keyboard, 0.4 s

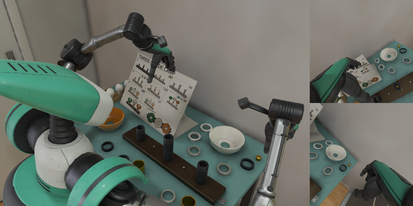R 348 559 577, -1 100 -1, 56 1 83, 27, tips 15 17 125, 15 74 125, 6 44 74, -10 40 66, -21 39 60. L 18 437 812, 0 100 0, -71 0 -71, 96, tips 15 12 123, 21 -106 124, 4 -106 125, -13 -107 122, -28 -104 102. Base. Camera 823, -1 57 82, 100 1 0

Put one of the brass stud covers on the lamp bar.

R> d29 f67 w63 q6 x4 middle 0 0 1 ring -1 0 0 little 0 0 -1
